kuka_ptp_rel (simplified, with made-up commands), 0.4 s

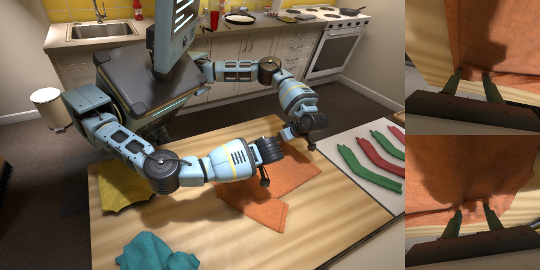R joints 123 1 -84 62 -67 103 -107, 494 43 35, -48 7 -87, -14 -99 0, 50. L joints 139 35 -114 71 113 -108 12, 541 317 28, -48 18 -86, -35 -94 1, 50. Torso joints 272. Base. Camera 707 -412 648, -47 56 -68, 74 67 4

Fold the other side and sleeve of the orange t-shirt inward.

R: PTP_REL {A1 3.23, A2 0.32, A3 0.01, A4 0.05, A5 -2.59, A6 -0.19, A7 -0.66}
L: PTP_REL {A1 1.67, A2 0.32, A3 2.02, A4 -0.48, A5 -1.17, A6 1.90, A7 -0.44}
